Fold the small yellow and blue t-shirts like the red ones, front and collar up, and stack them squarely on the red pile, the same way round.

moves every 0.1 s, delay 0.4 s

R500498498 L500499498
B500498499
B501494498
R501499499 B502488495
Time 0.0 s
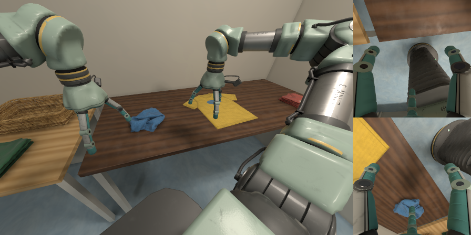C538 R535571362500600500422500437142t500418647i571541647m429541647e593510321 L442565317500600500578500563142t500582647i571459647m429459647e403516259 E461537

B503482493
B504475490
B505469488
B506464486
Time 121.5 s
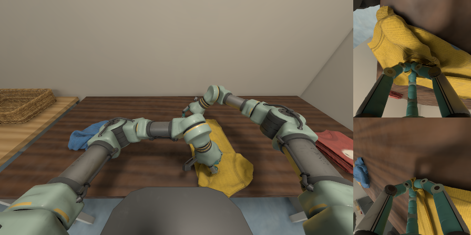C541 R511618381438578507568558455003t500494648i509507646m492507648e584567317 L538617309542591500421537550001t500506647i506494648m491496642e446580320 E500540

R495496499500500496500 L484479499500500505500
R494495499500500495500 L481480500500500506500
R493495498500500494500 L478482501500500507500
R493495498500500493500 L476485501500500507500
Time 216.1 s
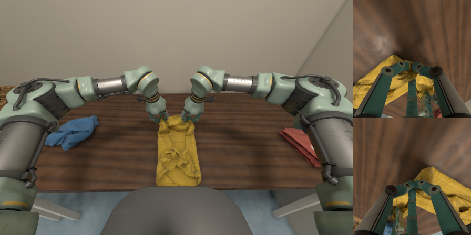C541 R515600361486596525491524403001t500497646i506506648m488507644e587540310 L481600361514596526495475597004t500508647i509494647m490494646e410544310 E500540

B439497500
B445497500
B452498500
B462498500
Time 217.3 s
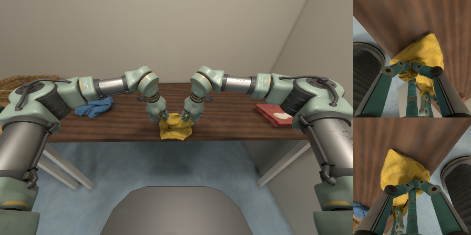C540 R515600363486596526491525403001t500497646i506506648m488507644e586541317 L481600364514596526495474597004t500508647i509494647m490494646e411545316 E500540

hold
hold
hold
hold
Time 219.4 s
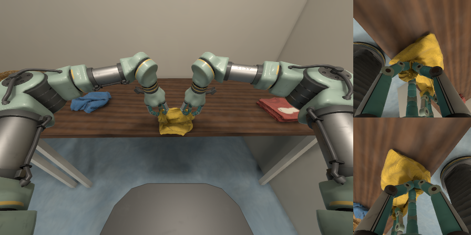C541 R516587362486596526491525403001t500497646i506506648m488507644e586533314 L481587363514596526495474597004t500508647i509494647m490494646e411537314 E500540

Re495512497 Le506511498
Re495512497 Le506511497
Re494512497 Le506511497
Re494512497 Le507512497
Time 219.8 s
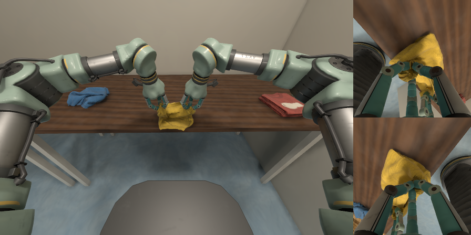C541 R515579362486596526491525403001t500497646i506506648m488507644e585528313 L481579363514596526495475597004t500508647i509494647m490494646e412531313 E500540

R500499499e493512497 Le507512497
Re493512497 L500499499e507511497
Re494510497 Le506509498
Re495508498 Le505508498
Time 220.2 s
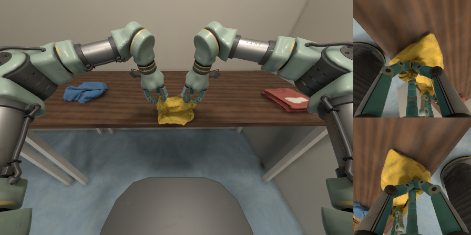C541 R516569363486596526491525403001t500497646i506506648m488507644e584523311 L481569363514596526495475597004t500508647i509494647m490494646e414525312 E500540

Re496507499 L500499499e504507499
Le504506500
R500500499
hold
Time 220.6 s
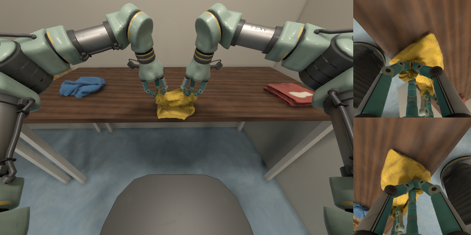C541 R515562363486596526491525403001t500497646i506506648m488507644e582518310 L481562363514596526495475597004t500508647i509494647m490494646e415521310 E500540

hold
hold
R500499501502500501500 L500500502502500499500
R500499505505499501500 L500499505505500499500
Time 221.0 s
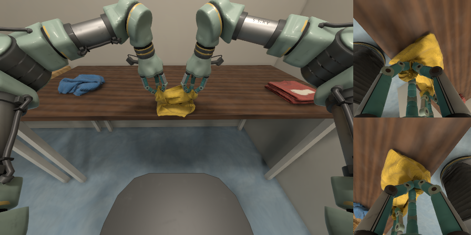C541 R516559363486596526491525403001t500497646i506506648m488507644e581517309 L481559363514596526495475597004t500508647i509494647m490494646e416519310 E500540

R501499509509499502500 L500499509509500498500
R501499513512498502500 L500499511512501497500
R501499516515498503500 L499499514514501496500
R501499517516498504500 L499499516516501496500
R501500517518498504500 L499500517517501495500
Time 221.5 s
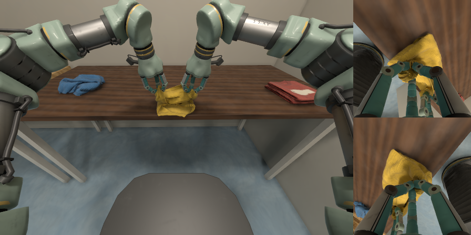C541 R515559364485594530492529405001t500497646i506506648m488507644e583518309 L481559365515594530495470595004t500508647i509494647m490494646e415520310 E500540

R501500517518498504500 L499500516518501495500m537521465
R501501517519498505500 L500501516518500494500
R501502517519498506500 L499502516519500494500
R501505517518499507500 L500506516518500493500
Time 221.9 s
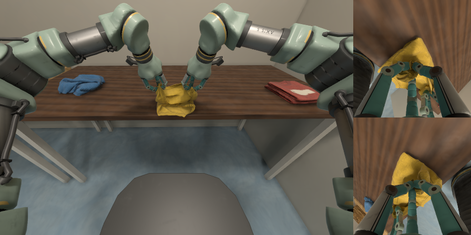C541 R516559371480586546492546411001t500497646i506506648m488507644e587521309 L481559371519586546494454589004t500508647i509494647m490495646e410524310 E500540

R500508516517500507500 L500508516518500493500
R500510513516500506500 L500510513516500494500
R500510510514500505500 L500510510514500495500
R500508506511500504500 L500508506511501496500
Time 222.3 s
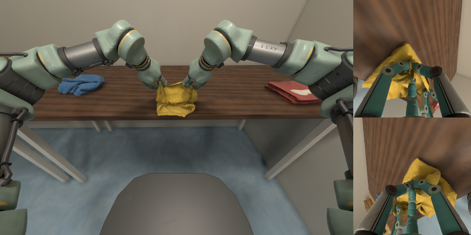C541 R516560378474573564491564423001t500497646i506506648m488507644e593528309 L481560378525573564490436577004t500508647i509494647m490495646e404531309 E500540

R500505504508500503500 L500506504508500497500
hold
R500500500502500501500 L500500501502500499500
hold
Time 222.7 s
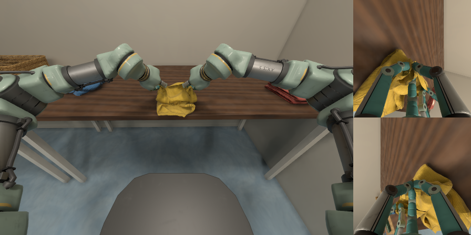C541 R516563382470559575486575435001t500497646i506506648m488507644e597536309 L481563382530559575485425565004t500508647i509494647m490495646e400540309 E500540

L500499499
hold
hold
hold
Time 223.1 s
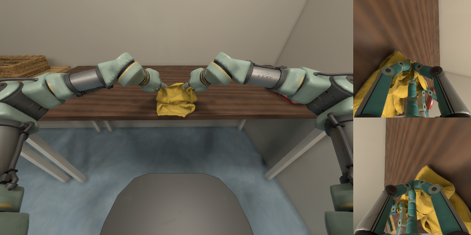C541 R516564383469556577485577438001t500497646i506506648m488507644e598538310 L481564383531556577484423562004t500508647i509494647m490495646e400542309 E500540

hold
R501500500
hold
hold
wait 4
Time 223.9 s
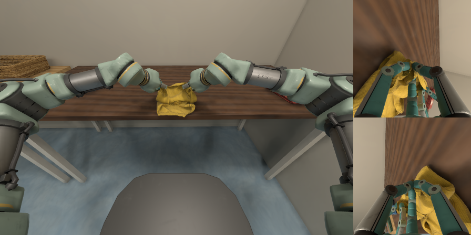C541 R516564383469556577485577438001t500497646i506506648m488507644e598538310 L481564383531556577484423562004t500508647i509494647m490495646e400542309 E500540

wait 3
R500494500 L500494500
R500489502 L499489502
R499482504499500500500 L499482505499500501500
R499478506 L499478507
R499474509499500499500 L500475509499500501500
R499473512499500499500 L500474511499500501500
R499473514498500499500 L499473514
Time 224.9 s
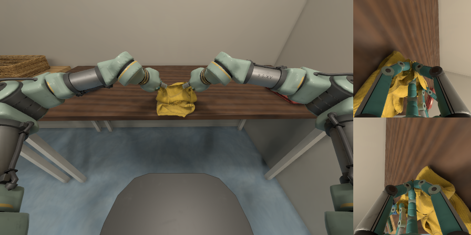C541 R516562384469556577485577438001t500497646i506506648m488507644e597537310 L481562384531556577484423562004t500508647i509494647m490495646e400541309 E500540

R499474516 L498474516499500500500
R498477518 L499476518499500500500
R499478520 L499477520
R498480521 L499479522
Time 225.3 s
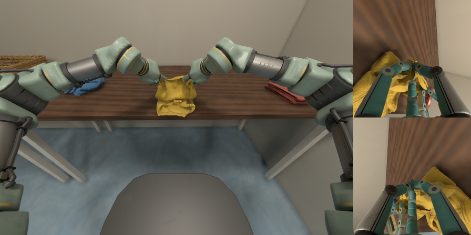C541 R515554388469558576486576437001t500497646i506506648m488507644e594532310 L480554387530558576485424563004t500508647i509494647m490495646e403536310 E500540

R499481523 L498481523
R498484524 L498485524
R499489526 L498490525
R499498526 L499498526
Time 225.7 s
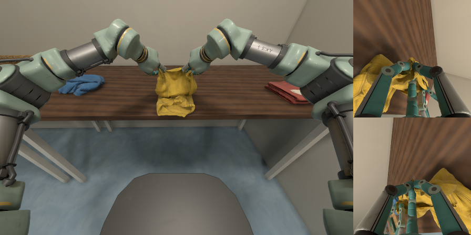C541 R515547394470559575486575435001t500497646i506506648m488507644e589528311 L480547394530559575485425565004t500508647i509494647m490495646e408532311 E500540

R499506525 L499505525
R499513523 L499513523
R499518520 L498517521
R499520517 L499521517
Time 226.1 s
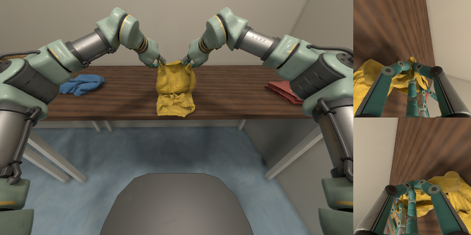C541 R514542403470559575486575435001t500497646i506506648m488507644e582528314 L479542403530559575485425565004t500508647i509494647m490495646e414531314 E500540

R499523515 L499522515
R499524513 L499524512
R499526511 L499525511
R499524507 L500524507
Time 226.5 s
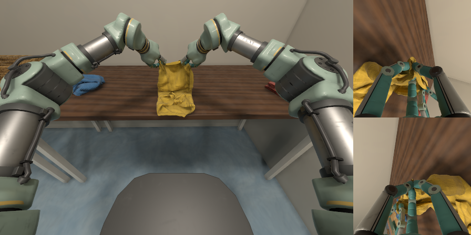C541 R514546411470559575486575435001t500497646i506506648m488507644e578531316 L479546410530559575485425565004t500508647i509494647m490495646e418534315 E500540

R500521504 L500521505
R501515502 L500516502
R500511500 L499511500
R500505499
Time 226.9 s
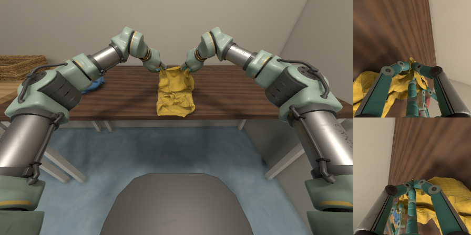C541 R514555416469559575486575435001t500497646i506506648m488507644e575536318 L479555416530559575485425564004t500508647i509494647m490495646e420539317 E500540

hold
hold
hold
hold
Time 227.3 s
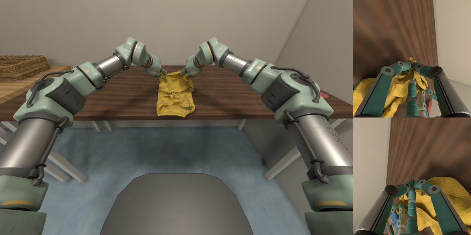C541 R514562418470559575486575436001t500497646i506506648m488507644e575541319 L478562417530559575485425564004t500508647i509494647m490495646e419544318 E500540

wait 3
R500499493 L501499494
R500499488 L501500489
R501500482 L501500483
R501500478 L500500478501500500500
R501500474501500500500 L500501474
